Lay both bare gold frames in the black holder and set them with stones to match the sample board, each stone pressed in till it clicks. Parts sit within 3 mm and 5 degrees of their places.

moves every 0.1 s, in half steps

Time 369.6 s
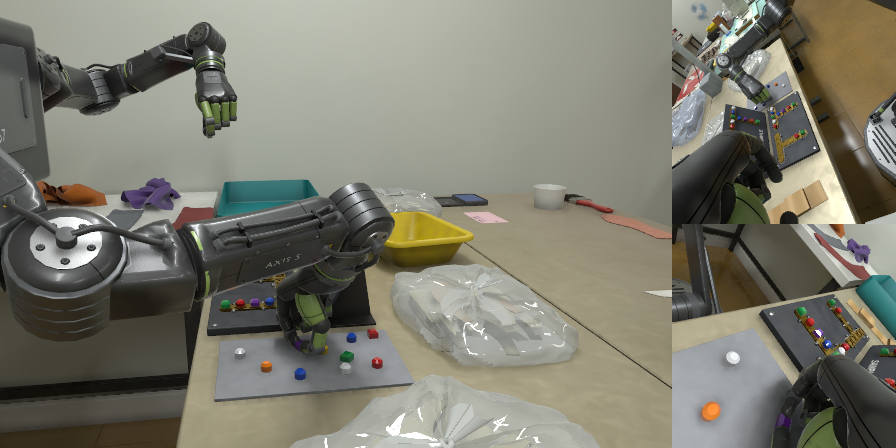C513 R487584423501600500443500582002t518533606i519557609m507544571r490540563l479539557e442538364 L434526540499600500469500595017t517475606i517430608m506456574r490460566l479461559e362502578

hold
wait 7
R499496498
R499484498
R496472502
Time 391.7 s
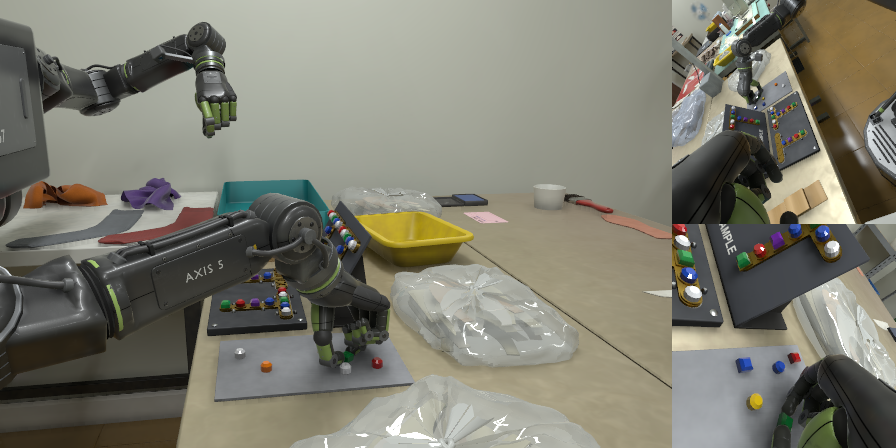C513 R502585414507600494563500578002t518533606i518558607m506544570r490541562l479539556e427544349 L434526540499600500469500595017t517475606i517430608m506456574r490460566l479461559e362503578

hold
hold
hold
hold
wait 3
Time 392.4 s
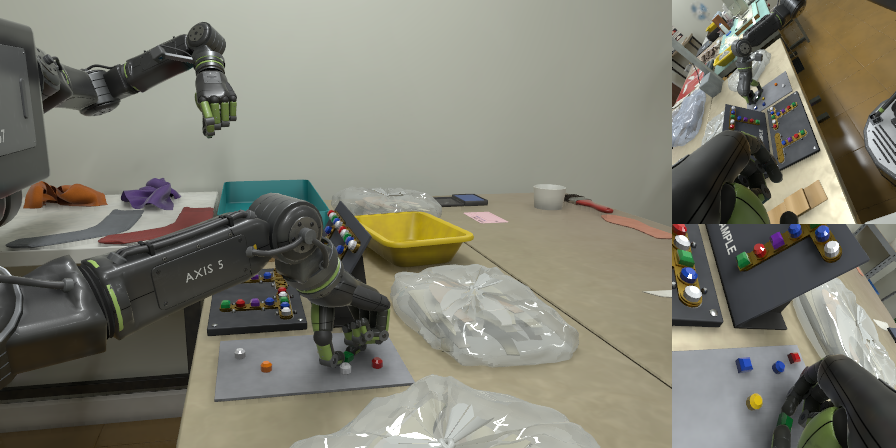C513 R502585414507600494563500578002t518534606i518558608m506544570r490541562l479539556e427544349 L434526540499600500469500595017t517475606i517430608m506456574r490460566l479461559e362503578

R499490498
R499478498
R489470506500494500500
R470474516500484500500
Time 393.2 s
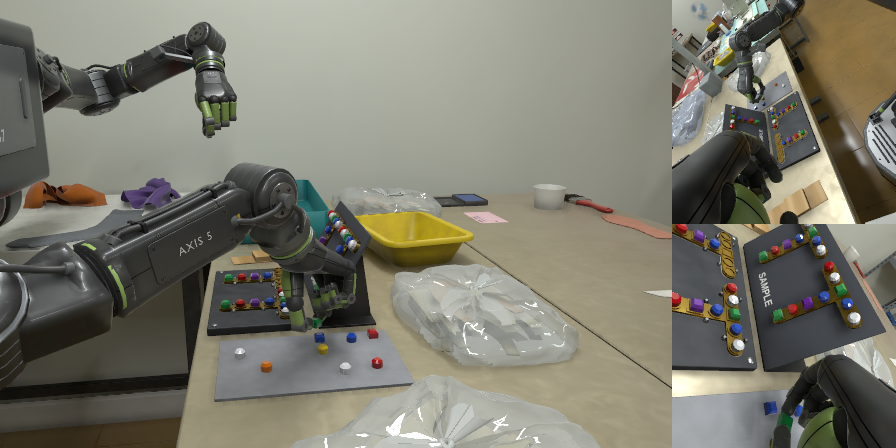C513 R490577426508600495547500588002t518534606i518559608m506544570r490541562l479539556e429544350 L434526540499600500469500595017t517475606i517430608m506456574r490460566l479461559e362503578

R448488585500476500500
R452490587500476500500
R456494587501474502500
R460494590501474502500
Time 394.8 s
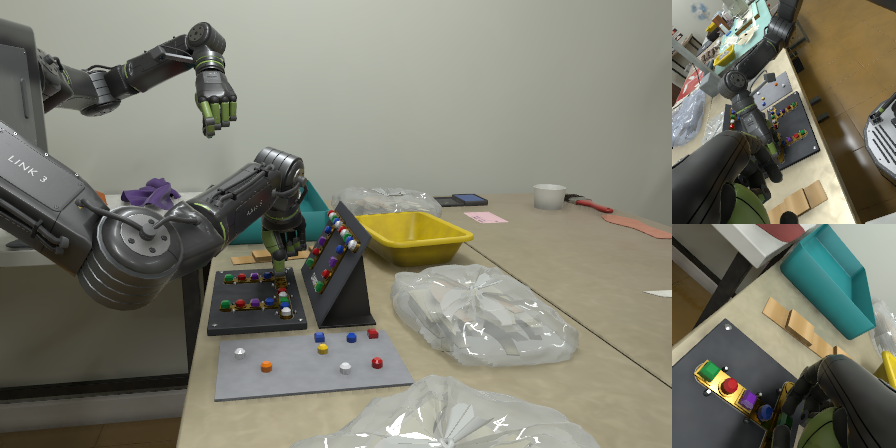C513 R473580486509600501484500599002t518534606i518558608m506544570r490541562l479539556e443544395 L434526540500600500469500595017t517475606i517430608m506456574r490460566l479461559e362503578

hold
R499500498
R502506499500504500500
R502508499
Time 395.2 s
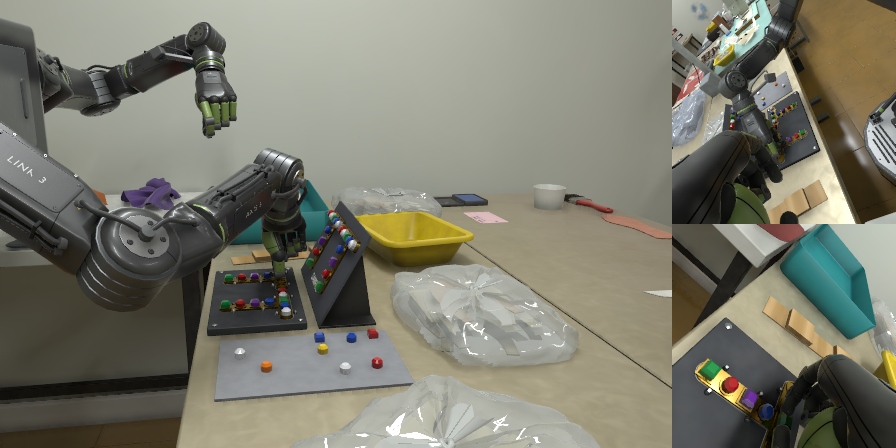C513 R473580486510600501485500599002t518534606i519558608m506544570r490541562l479539556e443545395 L434526540500600500469500595017t517475606i517430608m506456574r490460566l479461559e362503578

hold
hold
R497500495500506500500
R497500495500510500500
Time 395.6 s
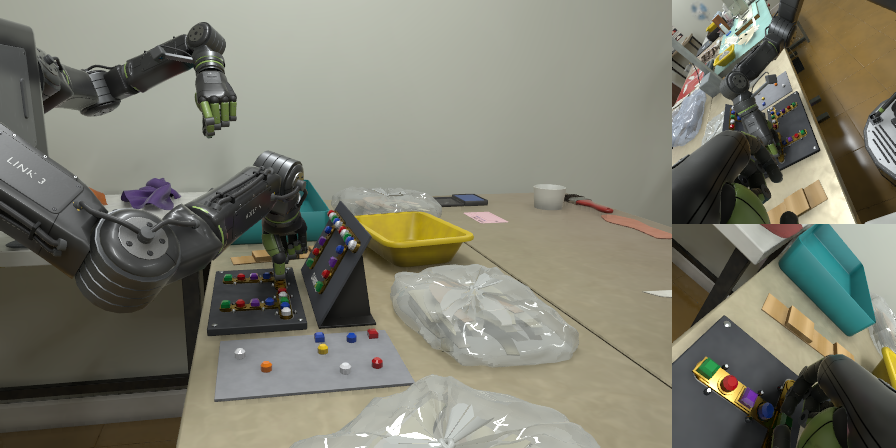C513 R473581486509600501487500599002t518534606i519558608m506544570r490541562l479539556e442545395 L434526540499600500469500595017t517475606i517430608m506456574r490460566l479461559e362503578

hold
hold
hold
R499498498
hold
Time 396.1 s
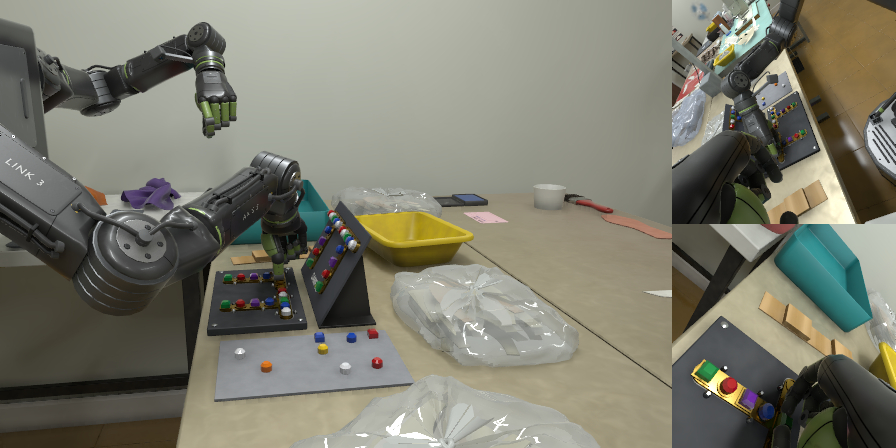C513 R473581486509600501490500600002t518534606i519558608m506544570r490541562l479539556e442546394 L434526540499600500469500595017t517475606i517430608m506456574r490460566l479461559e362503578

hold
Ri500499499
Ri500499500
Rt500497501i500502500
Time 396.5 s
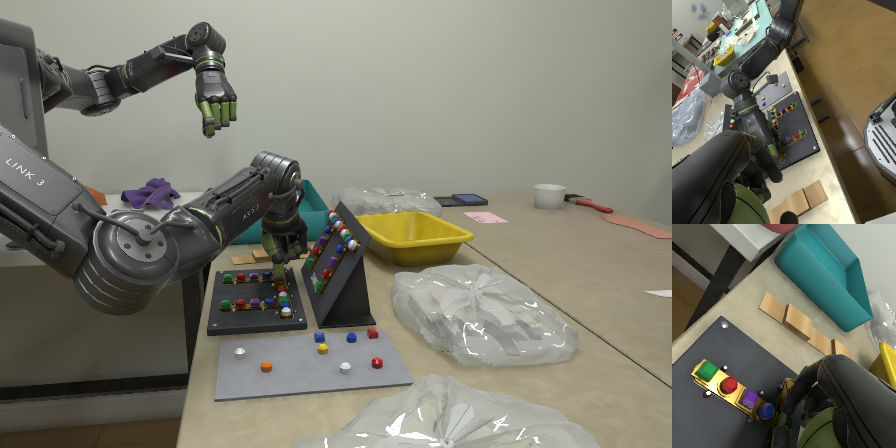C513 R473581486509600501490500600002t518534606i519559608m506544570r490541562l479539556e442546394 L434526540500600500469500595017t517475606i517430608m506456574r490460566l479461559e362503578

Rt500495501i500504500
Rt500495500i500505500
Rt500498499
Ri499503500
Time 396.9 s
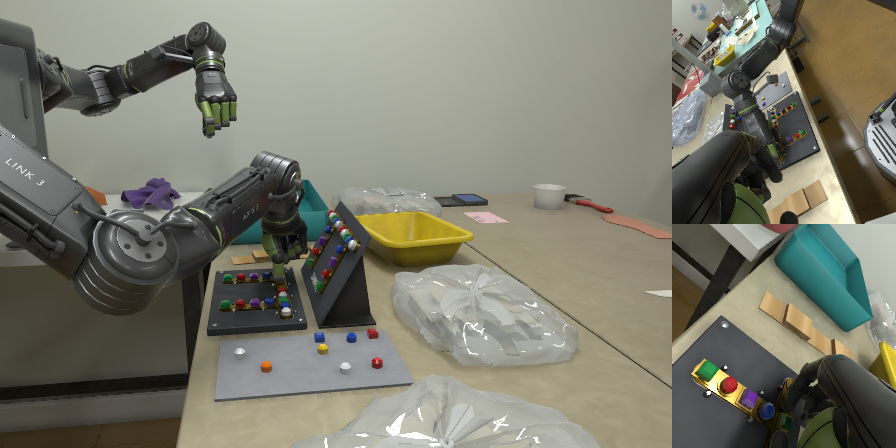C513 R473581486509600501490500600010t518529606i519564608m506544570r490541562l479539556e442546394 L434526540500600500469500595017t517475606i517430608m506456574r490460566l479461559e362503578

hold
R499492498
R498484496
R501480490i500501500m500500502r500500501l500500501
R507484480501500502500m500500503r500500502l500500502
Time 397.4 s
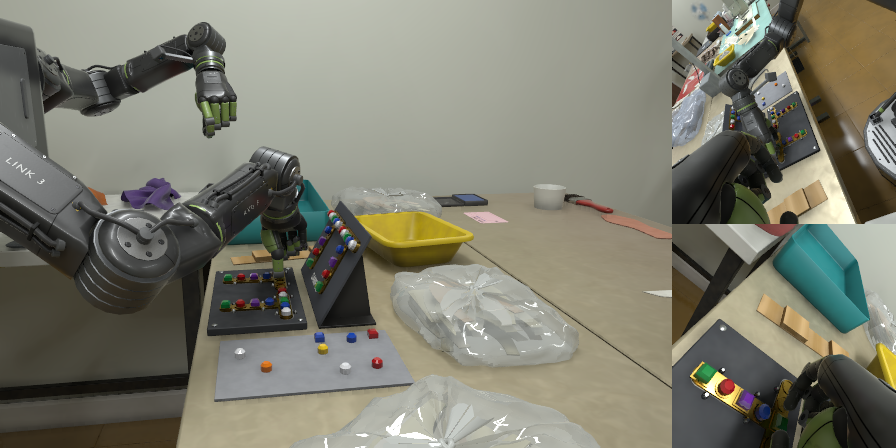C513 R473579485510600501490500600010t518529606i518565608m506543570r490541562l479539556e443545394 L434526540499600500469500595017t517475606i517430608m506456574r490460566l479461559e362503578

R509490479m500500503r500499503
R504496486m500500502r500500502l500500502
R500498496t500500501m500500502r500500502
Rl500500501
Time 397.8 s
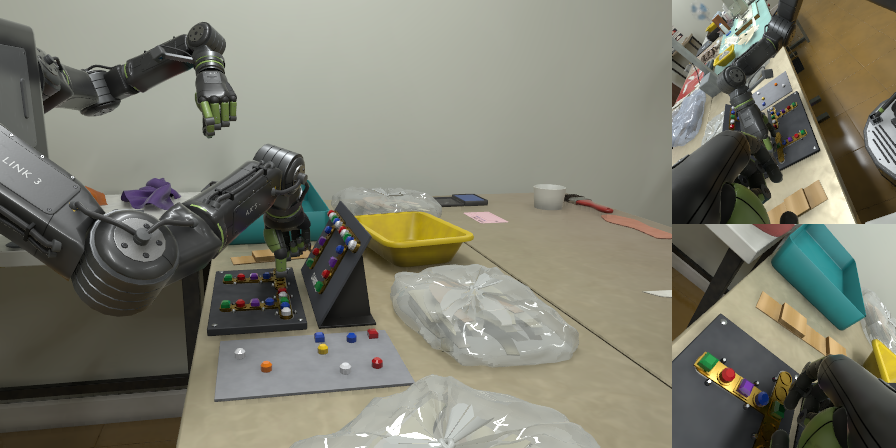C513 R475578482509600501490500600011t518529606i518566608m506543574r491541565l479539559e443545392 L434526540500600500469500595017t517475606i517430608m506456574r490460566l479461559e362503578

Rl500500501
hold
R498498501
R493498513
R489500522500498500500
R492506515
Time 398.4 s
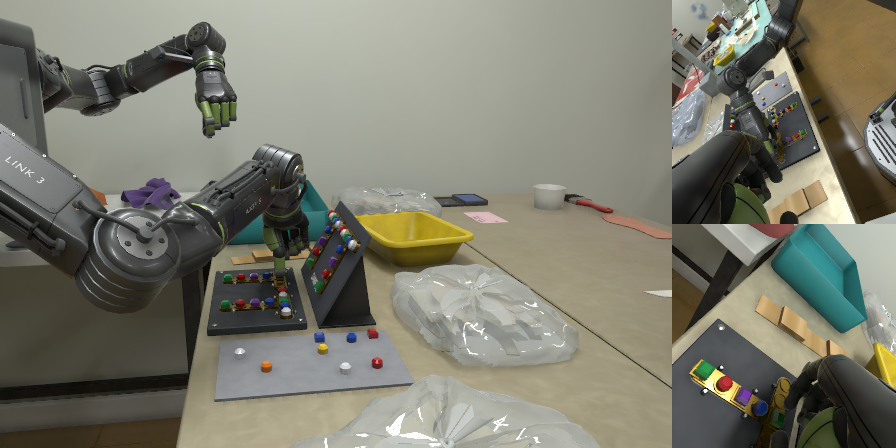C513 R474578485508600501490500599011t518529607i518566608m506543574r490541566l479539560e443545394 L434526540499600500469500595017t517475606i517430608m506456574r490460566l479461559e362503578

R497514504
R499514498
R498508496
hold
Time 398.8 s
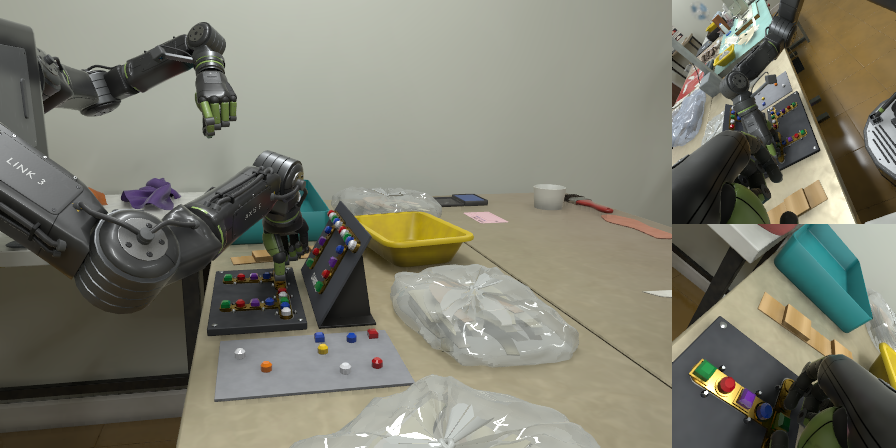C513 R474581486508600501489500599011t518529607i518566608m506543574r490541566l479539560e442545395 L434526540499600500469500595017t517475606i517430608m506456574r490460566l479461559e362503578

hold
hold
Rt500505500i500495501
hold
Ri500495500
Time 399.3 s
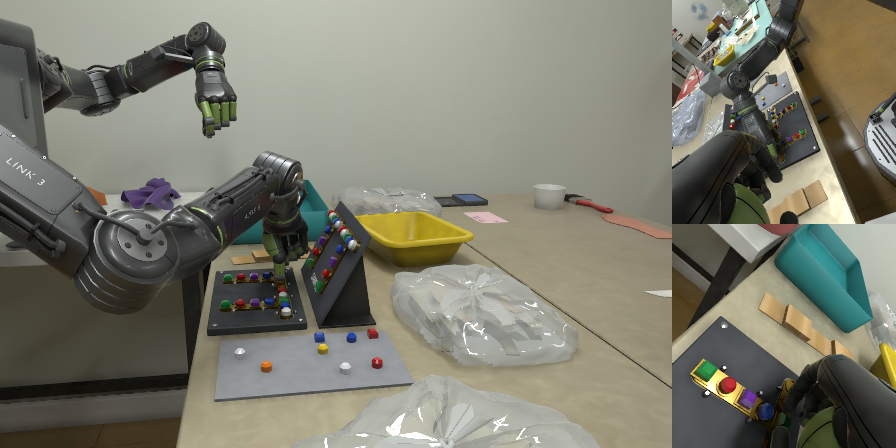C513 R473581486509600501489500599004t518533607i518562608m506543574r490541566l479539560e442545395 L434526540500600500469500595017t517475606i517430608m506456574r490460566l479461559e362503578

Ri501495500
Rt500501500i501495500
Rt500496500i500497500
Rt500499499i500499499m500500499r500500499l500500499
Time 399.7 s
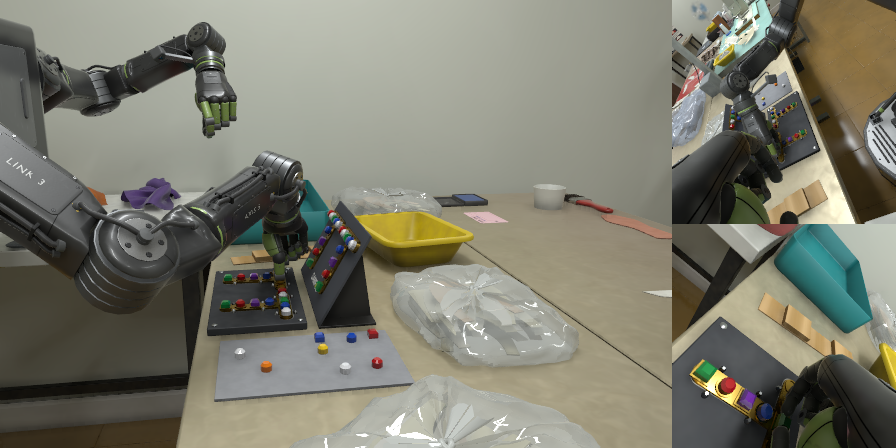C513 R473581486509600501489500599004t518532607i518559608m506543574r490541566l479539560e442545395 L434526540499600500468500595017t517475606i517430608m506456574r490460566l479461559e362503578

R499500498m500500497r500500498l500500498
Rt500503499i500498499r499500497l500500497
Rm500500497
Rr500500498
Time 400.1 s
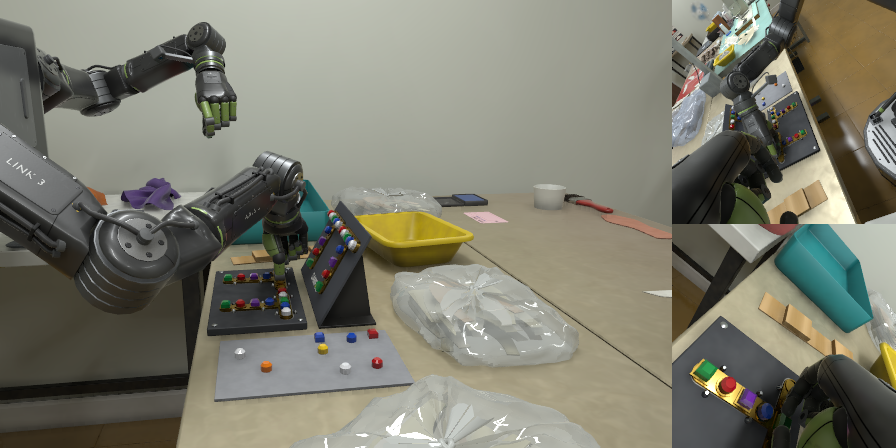C513 R473581486508600501489500599003t518533606i518558608m506543571r490541563l478539557e442545395 L434526540500600500469500595017t517475606i517430608m506456574r490460566l479461559e362503578

Ri500498499
Rm500500499l501501499
hold
hold
Ri500499500
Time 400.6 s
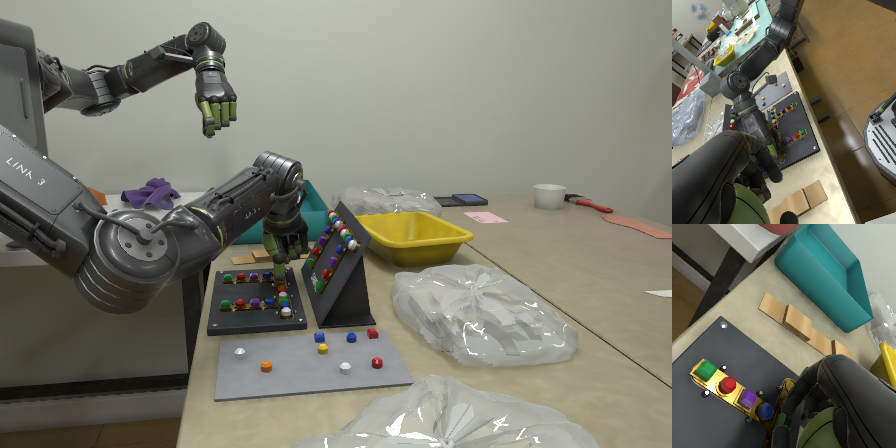C513 R473581486509600501489500599002t518533606i518558608m506543569r490541562l479540556e442545395 L434526540500600500469500595017t517475606i517430608m506456574r490460566l479461559e362503578

Rt500499500i500499500l500499500
Rt500497501i500502500
Rt500495501i500505500
Rt500495500i499508500m500500502r500500501l500500501
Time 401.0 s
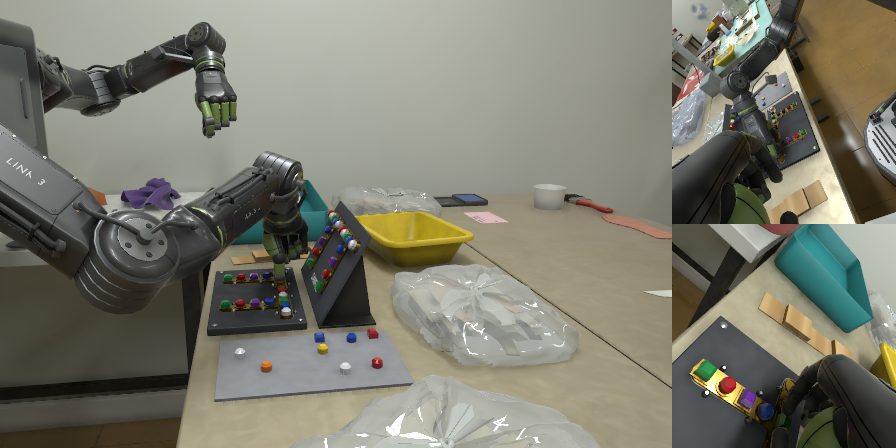C513 R473581486509600501489500599005t518531607i518559608m506543569r490541562l479539556e442545395 L434526540499600500469500595017t517475606i517430608m506456574r490460566l479461559e362503578

Rt500498499i499507500r500500502l500500502
Ri499506500m500500504
Rr500500502l500500502
R499492498i499500500r500500502
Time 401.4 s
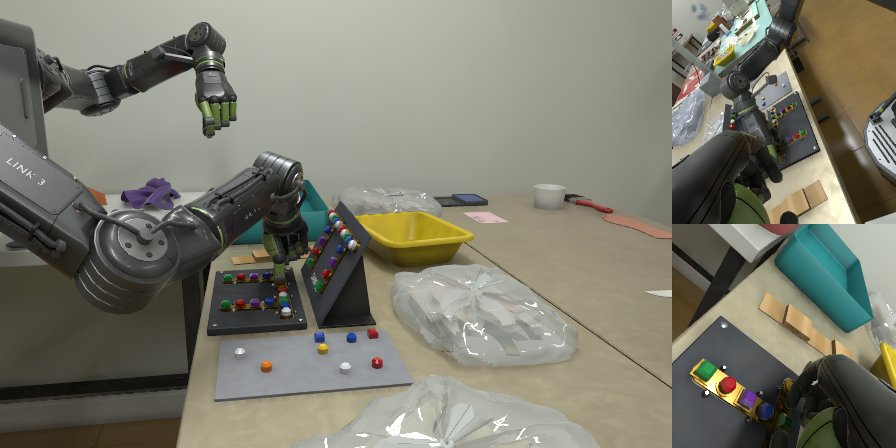C513 R473581486509600501489500599012t518528606i517568607m506543573r490541564l478539558e442545395 L434526540499600500469500595017t517475606i517430608m506456574r490460566l479461559e362503578

R499482498i500498500
R501478490r500500501l501500501
R507484478i500498500
R508492477m500500501
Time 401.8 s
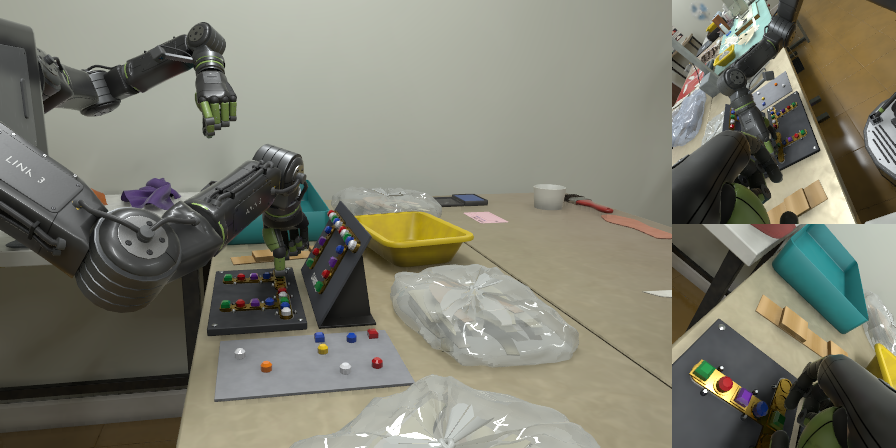C513 R474578484509600501489500599011t518528606i517566608m506543574r490541566l479539559e443544393 L434526540500600500469500595017t517475606i517430608m506456574r490460566l479461559e362503578

R504496486
hold
hold
hold
hold
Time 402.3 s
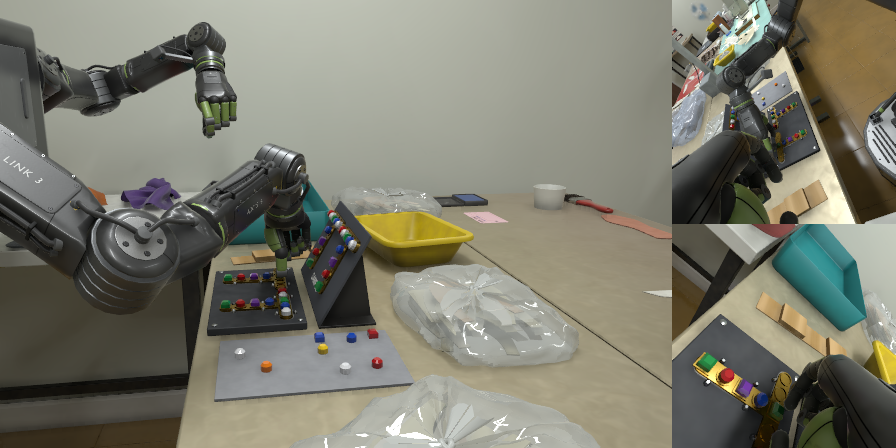C513 R475578483509600501489500599011t518529606i517565608m506543574r490541566l479539559e443544392 L434526540499600500469500595017t517475606i517430608m506456574r490460566l479461559e362503578

R500502496
R499508494
R499524494
R498534496
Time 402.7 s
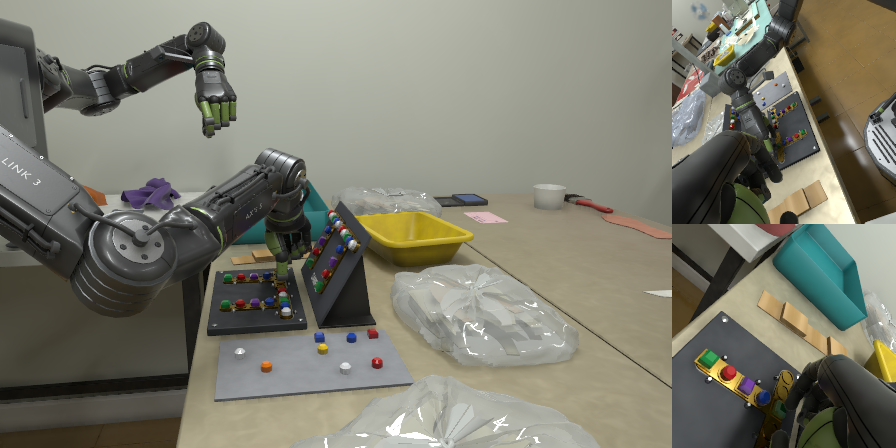C513 R475580483509600502489499599010t518529606i518564605m506543574r490541566l479539559e443545392 L434526540500600500468500595017t517475606i517430608m506456574r490460566l479461559e362503578

R499534494
Ri499502504
Ri499503506
Ri499503507
R497520490i498504508
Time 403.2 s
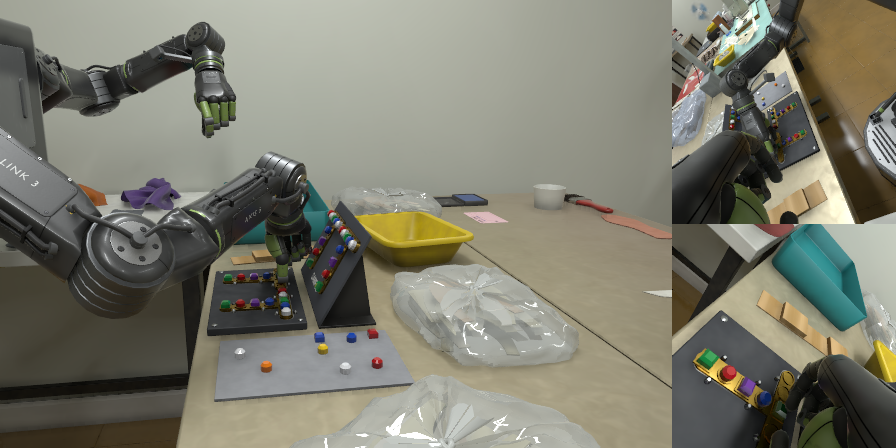C513 R475580483509600503489498599009t518529606i518563604m506543574r490541566l479539559e442546392 L433526540500600500468500595017t517475606i517430608m506456574r490460566l479461559e362503578

R499496489i498505509
R499472485i498506508
R497470470498510501500i499505506
R494476451501524502500i500501500
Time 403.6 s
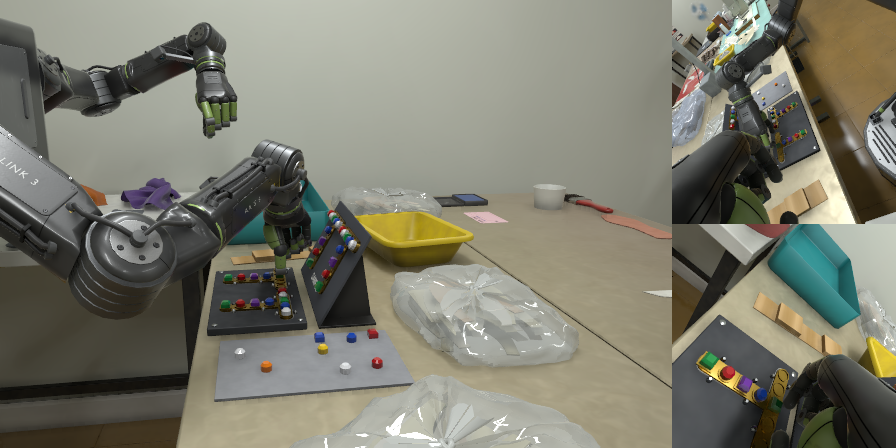C513 R475576479508600501495499600012t518529606i516569613m506543575r490541566l479539559e443545390 L434526540499600500469500595017t517475606i517430608m506456574r490460566l479461559e362503578

R489488424499536503500i501497496
R488494406499544503500
R487498391502546504500
R488502384502546504500i500499499
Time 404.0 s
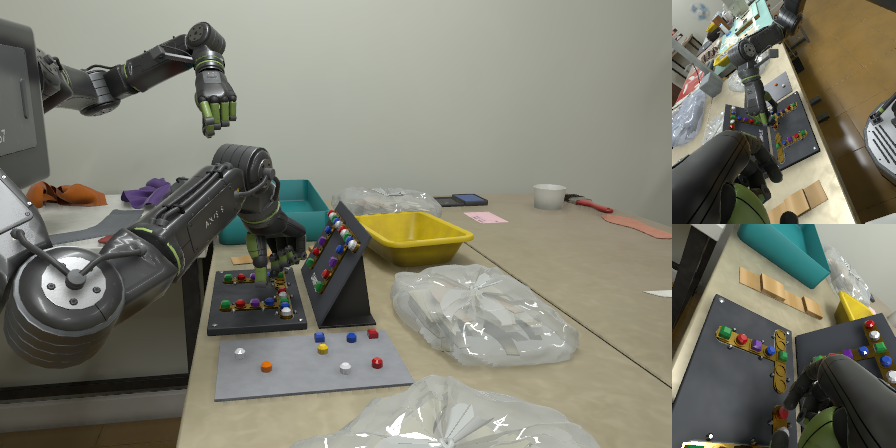C513 R472575458506600500527498596011t518528606i517566608m506543575r490541566l479539559e436549371 L434526540500600500469500595017t517475606i517430608m506456574r490460566l479461559e362503578

R487504382500546504500
R488506384500546504500
R488508384500546504500
R488510389500548504500
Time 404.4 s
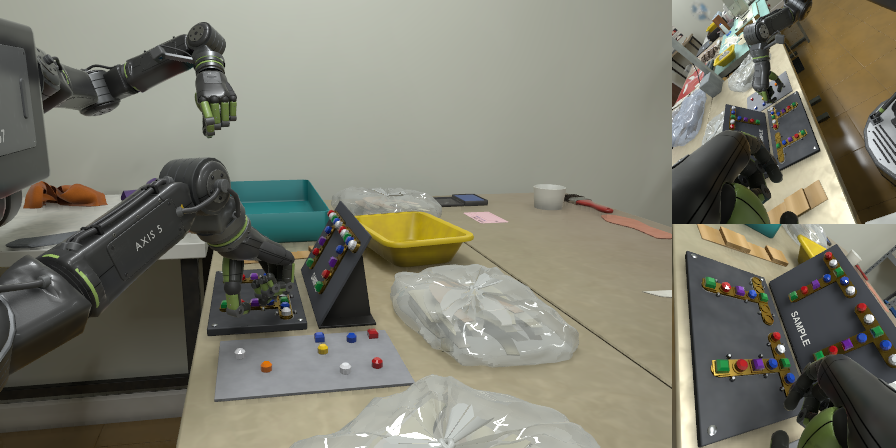C513 R470577433502600500559499581011t518529606i517565608m506543575r490541566l479539559e423549350 L434526540500600500468500595017t517475606i517430608m506456574r490460566l479461559e362503578

R490510405502548504500
R491510423502544504500
R493510445500538504500
R496508463499530503500
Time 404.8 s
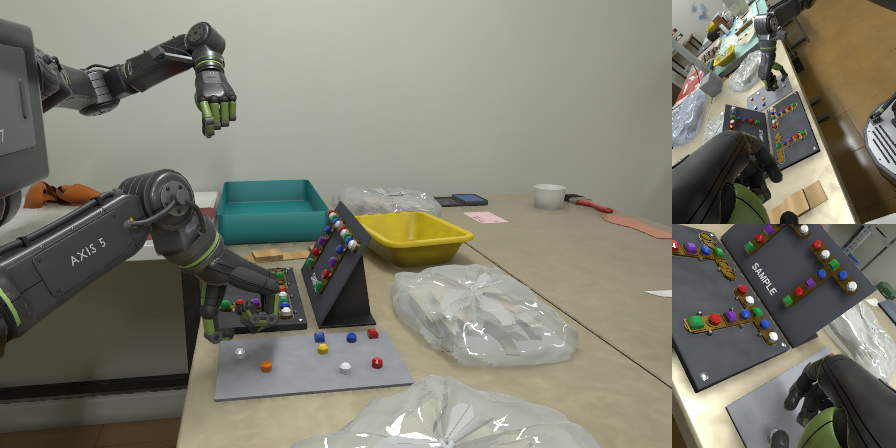C513 R468579418500600501581500559011t518529606i517565608m506543575r490541566l479539559e411547339 L434526539500600500468500595017t517475606i517430608m506456574r490460566l479461559e362503578

R499504482498516501500
hold
R499500498500500500500
R499500498
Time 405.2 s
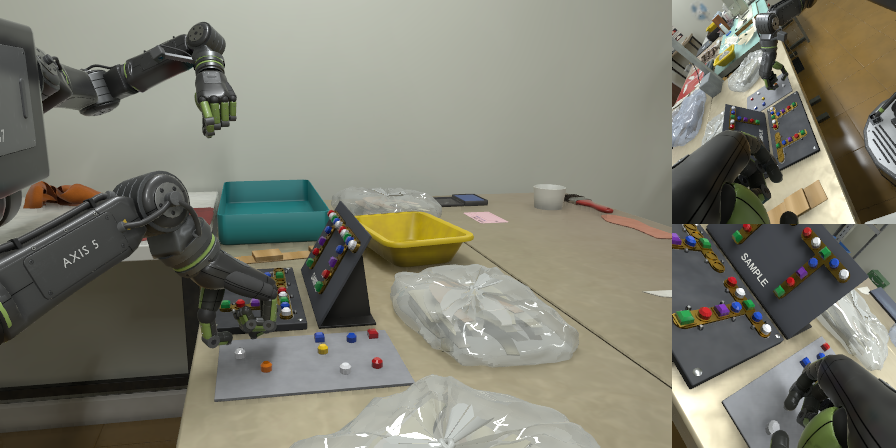C513 R468579417500600501583500555011t518529606i517565608m506543575r490541566l479539559e410548339 L434526540500600500469500595017t517475606i517430608m506456574r490460566l479461559e362503578

hold
R499500498
R499514498
R499526498
R497524499
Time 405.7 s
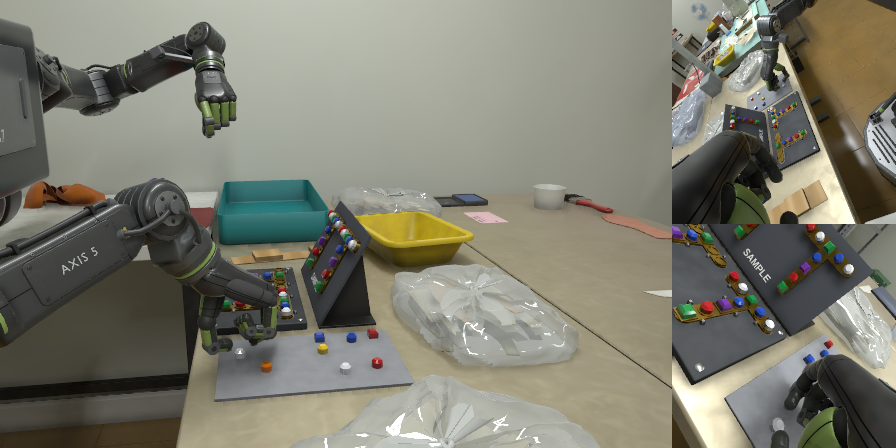C513 R468582417499600500583500555011t518529606i517565608m506543575r490541566l479539559e409548339 L434526540500600500469500595017t517475606i517430608m506456574r490460566l479461559e362503578

R497514499
hold
hold
hold
Rt500504501i501495500
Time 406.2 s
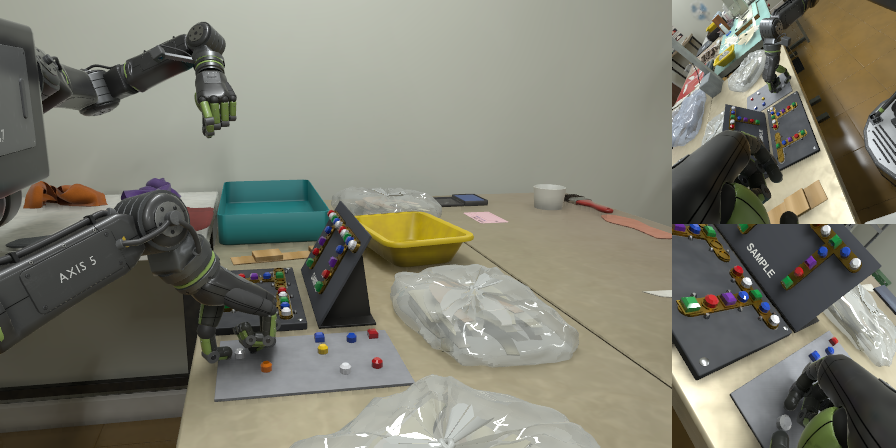C513 R468584417500600500583500555010t518529606i517565608m506543575r490541566l479539559e408549339 L434526540500600500469500595017t517475606i517430608m506456574r490460566l479461559e362503578

hold
Rt500504500i501495500
Ri501495500
Rt499502500i500495500
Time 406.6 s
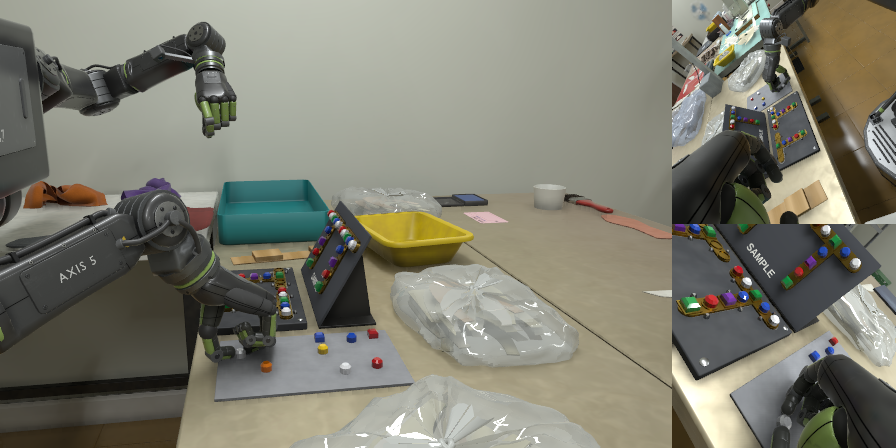C513 R468584417500600500583500555003t518533606i519559608m506543575r490541566l479539559e408549339 L434526540500600500469500595017t517475606i517430608m506456574r490460566l479461559e362503578

Rt500498500i500499500
Rt500500499i500499498m500500498r500500499l500500499
Rm500500497r500500498l500500498
Rt500503499i500498499m500500497r500500497
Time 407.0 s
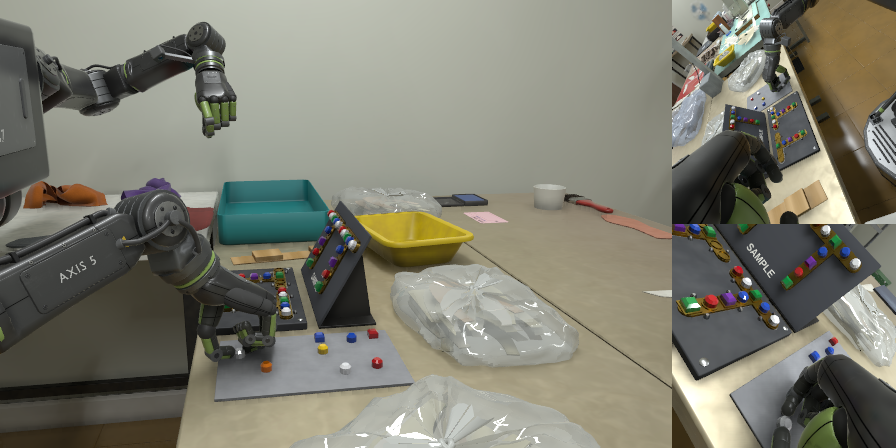C513 R468584417500600500583500555003t518532606i519558607m506543572r490541564l479539558e408549339 L434526540500600500469500595017t517475606i517430608m506456574r490460566l479461559e362503578

R499500498m500500497l500500498
R499492498r500500498
R499478498i500497499
R503468510500502500500t500501499m500500499l500501499
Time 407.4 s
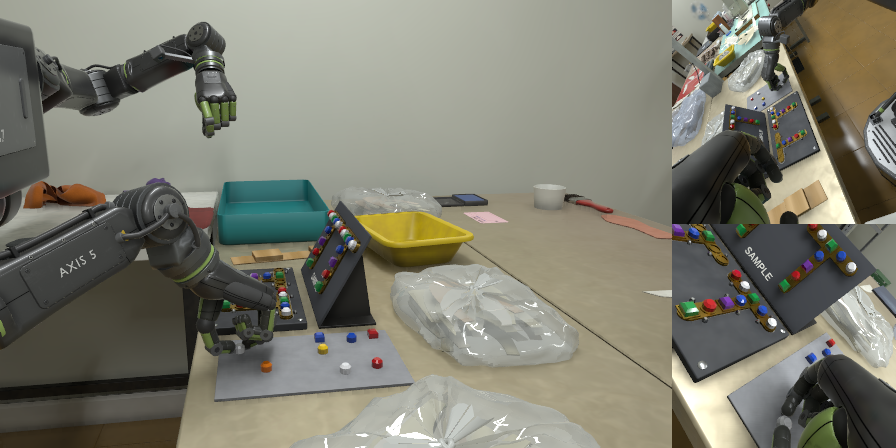C513 R468581417500600500583500555002t518533606i518558608m506543570r491540562l479539556e408548338 L434526540500600500469500595017t517475606i517430608m506456574r490460566l479461559e362503578

R504468529500504500500
R506472554500506500500
R509476577500508500500
R511480592500506500500
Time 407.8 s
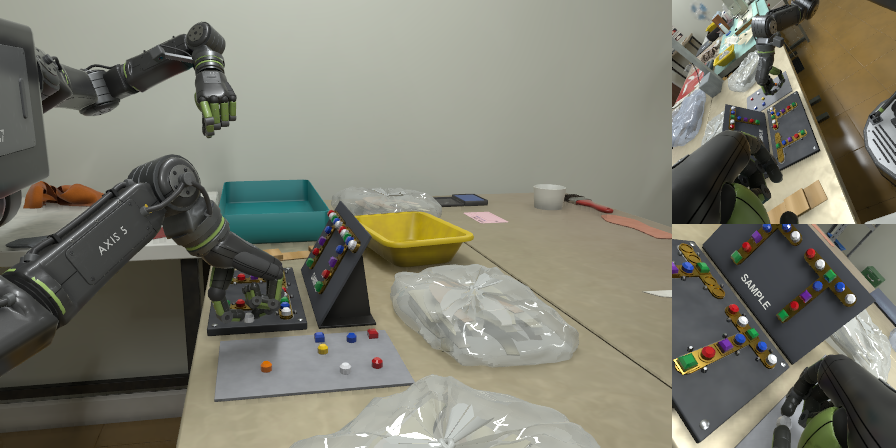C513 R470576430499600501586500551002t518533606i518558608m507543569r490541562l479540556e416553350 L434526540500600500469500595017t517475606i517430608m506456574r490460566l479461559e362503578

R512484598500506500500
R513490595500506500500
R511496596500506500500
R511500596500506500500
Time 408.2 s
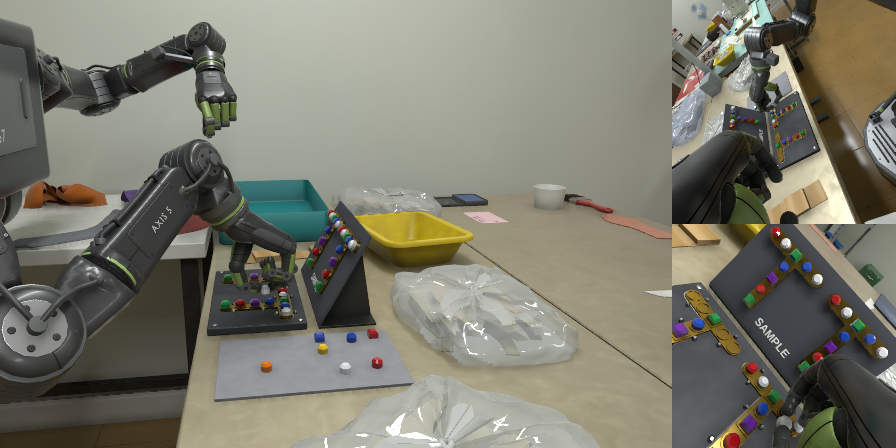C513 R472574452499600500588501547002t518533606i518558608m507543569r490541562l479540556e426558372 L434526540499600500469500595017t517475606i517430608m506456574r490460566l479461559e362503578

R511504596502506499500
R511508587502506499500
R509512577500508500500
R507516560500508500500
